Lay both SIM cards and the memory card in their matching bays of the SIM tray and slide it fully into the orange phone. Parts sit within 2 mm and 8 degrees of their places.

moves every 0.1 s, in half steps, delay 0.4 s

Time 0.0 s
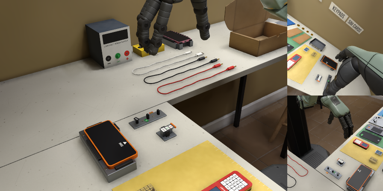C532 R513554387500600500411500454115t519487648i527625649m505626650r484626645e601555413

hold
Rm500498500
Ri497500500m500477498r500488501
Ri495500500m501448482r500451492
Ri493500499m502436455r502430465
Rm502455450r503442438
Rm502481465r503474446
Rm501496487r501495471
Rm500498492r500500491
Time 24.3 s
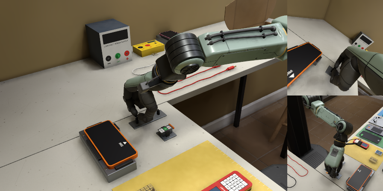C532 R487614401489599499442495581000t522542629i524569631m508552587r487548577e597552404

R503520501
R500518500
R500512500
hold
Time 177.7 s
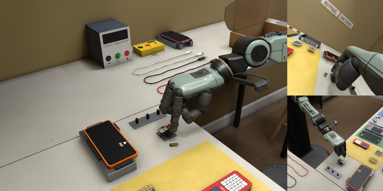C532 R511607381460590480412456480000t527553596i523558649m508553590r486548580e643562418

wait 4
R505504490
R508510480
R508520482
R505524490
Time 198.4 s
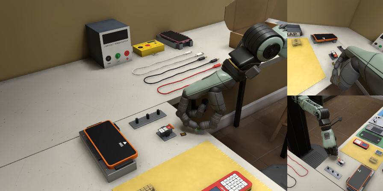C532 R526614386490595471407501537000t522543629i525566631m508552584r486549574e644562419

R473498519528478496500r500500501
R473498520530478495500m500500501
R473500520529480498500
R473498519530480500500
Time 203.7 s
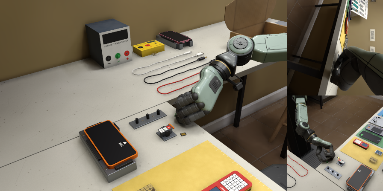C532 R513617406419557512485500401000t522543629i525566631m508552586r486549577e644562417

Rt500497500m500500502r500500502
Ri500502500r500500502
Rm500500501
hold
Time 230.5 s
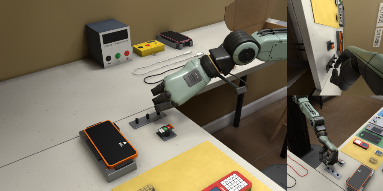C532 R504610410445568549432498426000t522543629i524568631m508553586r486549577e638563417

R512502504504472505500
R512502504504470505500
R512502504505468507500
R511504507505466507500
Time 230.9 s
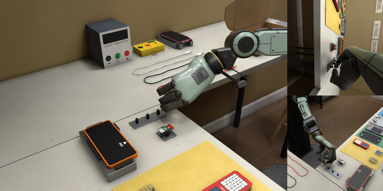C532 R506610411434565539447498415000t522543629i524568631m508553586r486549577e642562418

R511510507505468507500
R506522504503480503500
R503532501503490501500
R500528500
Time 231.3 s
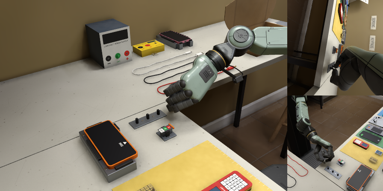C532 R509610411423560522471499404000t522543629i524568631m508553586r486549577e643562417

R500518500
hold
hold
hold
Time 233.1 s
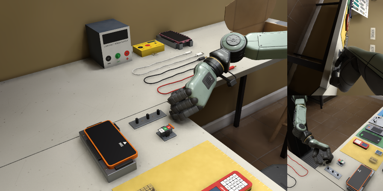C532 R510617412419557513485501401007t522538629i524575631m508552589r486549580e640563417

R502464499497506499500
R499474498494518496500
R499490496491528493500
R500498496491532493500
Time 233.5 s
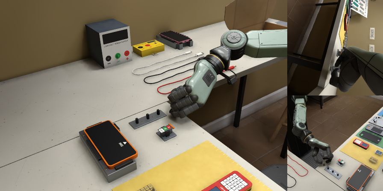C532 R510614412419557513485500401007t522538629i524575631m508552589r486549580e641563417

R500498496491534493500
R500498496489532493500
R499500498489530493500
R499500498489530493500
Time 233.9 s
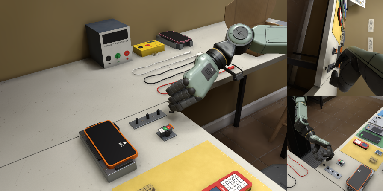C532 R510610412424562522469496405007t522538629i524575631m508552589r486549580e644562417

R499498496492528495500
R499498496492528495500
R499500498492528495500
R499500498491528493500
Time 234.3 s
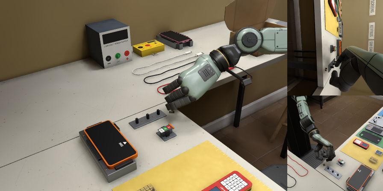C532 R510610412435568534447491416007t522538629i524575631m508552589r486549580e647562417

R499500498489530493500
R497500499489532493500
R497500499489532493500
R497498499489534493500
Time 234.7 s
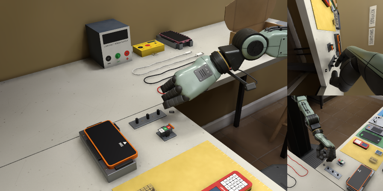C532 R511610411446573542430489430007t522538629i524575631m508552589r486549580e646562418

R499500498490534491500
R497498499490534491500
R498498501489534493500
R498500501489532493500i500499500
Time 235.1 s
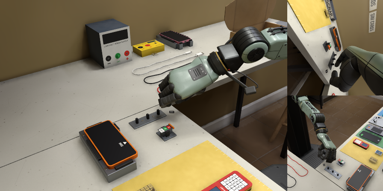C532 R511610411461579547414488450007t522538629i524575631m508552589r486549580e643562418

R498500501489532493500
R497498499489534493500
R497500499489534493500
R498500501490534495500
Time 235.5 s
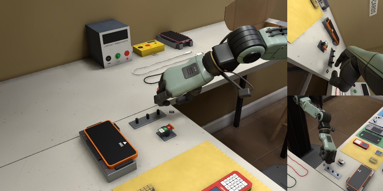C532 R511610411478585548404490475007t522538629i524575631m508552589r486549580e636562417

R499500503490534497500
R501500502489534500500
R500500500490534502500
R501500502491534503500t500501500
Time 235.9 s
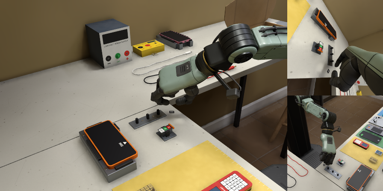C532 R512611411494590544400493501006t522538629i524574631m508552589r486549580e629562414

R499500503491534505500
R501500502492532507500
R503500501493532509500
R503500501493534511500
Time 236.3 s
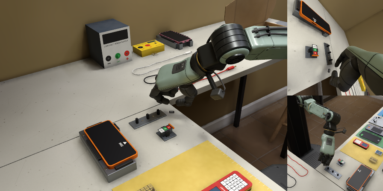C532 R512611411505593537404494528006t522538629i524574631m508552589r486549580e622561412

R503502501493532511500
R503502501493532509500
R501500502491534510500
R501500502491534512500
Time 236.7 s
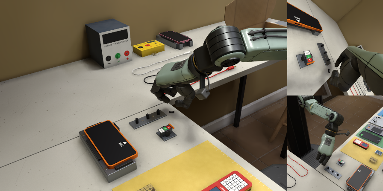C532 R512611412507595530413491549005t522539629i524574631m508552589r486549580e619560411

R503500503493532511500
R505500502493532511500
R503500501493532511500
R502502499493532509500
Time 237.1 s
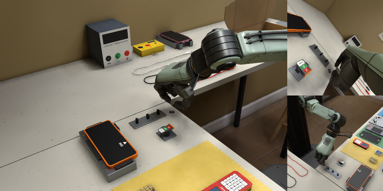C532 R513611412505598521433487573005t522539629i524574631m508552589r486549580e615559409

R503502501493534509500
R503500501493534511500
R503500501493532511500
R504500500493532509500
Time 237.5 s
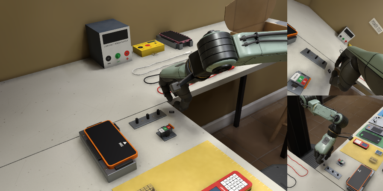C532 R513611412500599515454486588005t522539629i524574631m508552589r486549580e612558408

R504500500491532510500
R503502501491534512500i500499500
R503502503493534511500
R503500501493532509500
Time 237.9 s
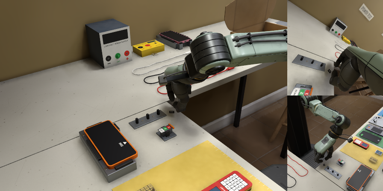C532 R514612412496599511476488596005t522539629i524574631m508552589r486549580e608557406

R503500501493528509500
R503500501494524507500
R502502499497514503500
hold
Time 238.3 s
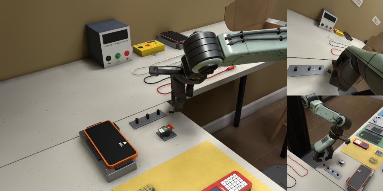C532 R514612412489599507503493600005t522539629i524574631m508552589r486549580e605556405

hold
hold
hold
hold
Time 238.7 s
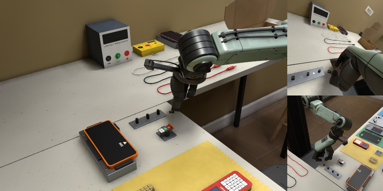C532 R514612412485599505520498598005t522539629i524574631m508552589r486549580e603555405

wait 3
R491506503
R483512506500502500500
R484520504
R494526500
R500522500
R500516500
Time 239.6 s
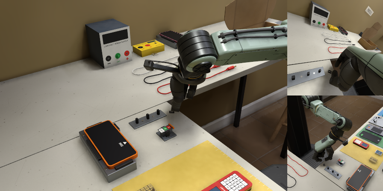C532 R514613412485599505520498598005t522539629i524574631m508552589r486549580e602555405

R500514500
R500512500
hold
hold
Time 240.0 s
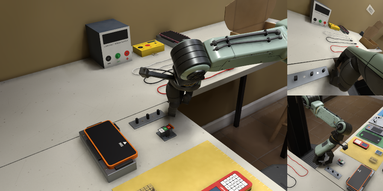C532 R512618413485599505521498598005t522539629i524574631m508552589r486549580e599554405

Ri500498499
Rt500504500i501494499
Ri501495500
Ri500495500
Rt500503500i500495500
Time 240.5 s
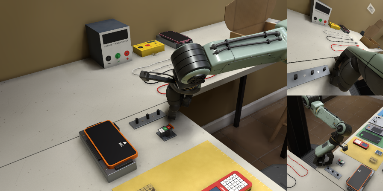C532 R512620412485599505521498598005t522540628i524573631m508552589r486549580e599553405

Rt500498500i500499500
Rt500500499i500498498m500500498r500500498
Rm500500496r500500496
Rt500502500i500498499
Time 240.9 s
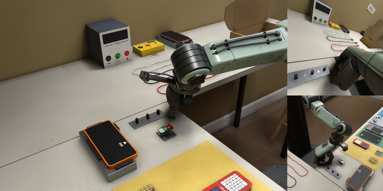C532 R512620412485599505521498598000t522543628i524568631m508552589r486549580e599553405

Rm500500496r500500497
hold
Rm500500498r500501498
hold
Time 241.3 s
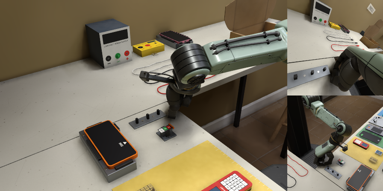C532 R512620413485599505521498598000t522542628i525568630m508553586r486549577e599553405

hold
R500494500t500501500
R500482500
R500468500m500500501r500499501
R500462500500496500500i500499500
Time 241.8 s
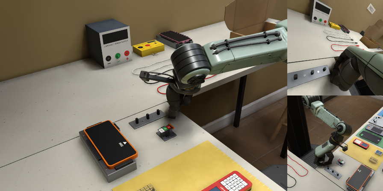C532 R512620413485599505521498598000t522543628i524568631m508553583r486550574e599553405

R498470494500484500500m500500502r500499502
R497484491500472500500
R494494489500464500500
R491498488500464500500m500500501
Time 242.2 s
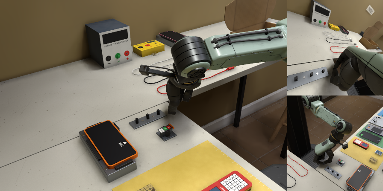C532 R512616413485599505521498598000t522542629i525567630m508553583r486550574e600554405

R493498488500464500500
R493498488500464500500m500500501r500500501
R493498488501464502500
R494498489501464502500
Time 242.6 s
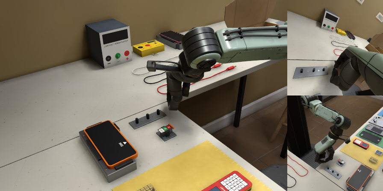C532 R511611410485599501498498600000t522542629i524567631m508552585r486549576e605556406

R494498489500464500500
R493500488498464501500
R491498488498464501500
R494498489500464500500
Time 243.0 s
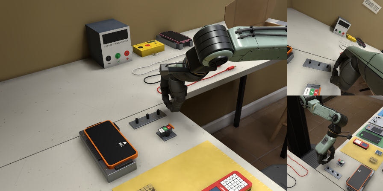C532 R509611407485599498471498596000t522542629i524567631m508552586r486549577e611558408

R493498488500464500500
R493498488498464501500
R493498488498464501500
R491498488499466503500
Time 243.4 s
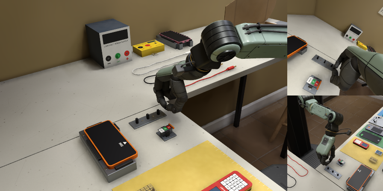C532 R507611405486599494448498586000t522542629i524567631m508552586r486549577e617560410

R492500490501466502500m500500501
R494498489500464500500
R493496488498464501500
R491498486498464501500
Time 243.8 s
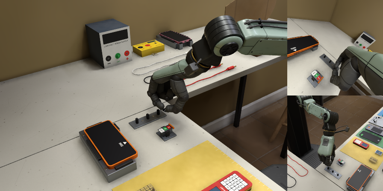C532 R506610402489599489424499565000t522542629i524567631m508552586r486549577e620561413

R491498488500464500500
R491498488500464500500
R493498488500464500500
R493498488498464501500
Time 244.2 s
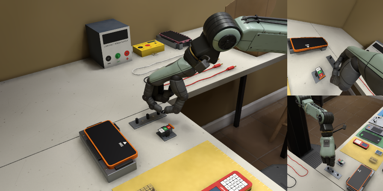C532 R504610399492599487409498542000t522542629i524567631m508552587r486549577e622561414

R493498488498464501500
R493498488500464500500
R491498488500464500500
R491498488500464500500
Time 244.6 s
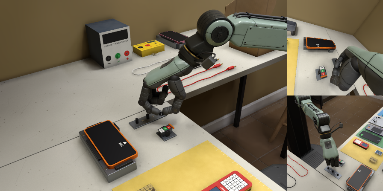C532 R502609396496599486401499515000t522542629i524567631m508552587r486549577e620561415

R493498488500464500500
R491498488499466498500
R494498489499470498500
R495496491498474501500
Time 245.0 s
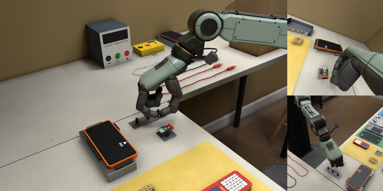C532 R501609393500599485401498487000t522542629i524567631m508552587r486549577e616560416

R496500495498486501500
R499500498500496500500
hold
hold
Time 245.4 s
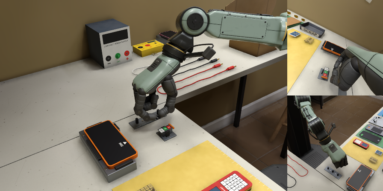C532 R499609391505599486407499463000t522542629i524567631m508552587r486549577e609558417

hold
hold
hold
hold
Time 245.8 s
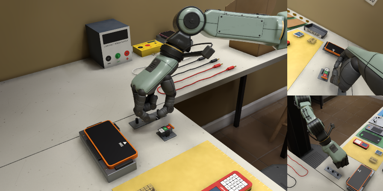C532 R499608390505599486409499459000t522542629i524567631m508552587r486549577e608557417

hold
R508508486500498500500
R513516472
R513522472500498500500
R510520479
R505512490
R501504497
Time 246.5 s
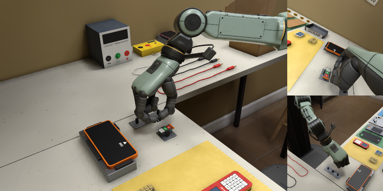C532 R500609389505599486409499458000t522542629i524567631m508552587r486549577e608558417

hold
hold
R500502500
R502504499
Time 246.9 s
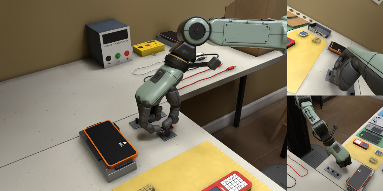C532 R502613385505599486409499458000t522542629i524567631m508552587r486549577e610558416

hold
hold
R499500498
hold
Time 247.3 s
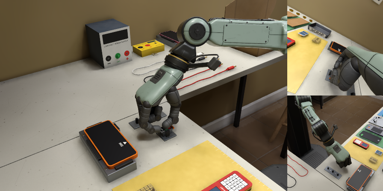C532 R502614385505599486409499458000t522542629i524567631m508552587r486549577e610558416

R500500500
hold
hold
R500498500
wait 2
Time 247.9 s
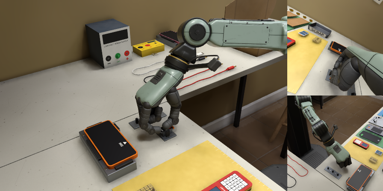C532 R502614384505599486409499458000t522542629i524567631m508552587r486549577e610558416

R500502500
hold
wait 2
Rt500501500i500499500
Rt500501500i500499500
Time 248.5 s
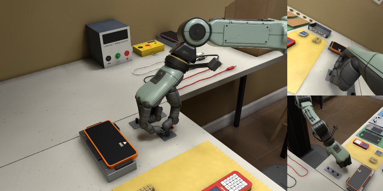C532 R502614384505599486409499458000t522542629i524567631m508552587r486549577e610558416

Rt500499500i500501500
hold
Rt500498500i500502500
Rt500497500i499505500m500500501r500500501
Rt500499500m500500502r500500502
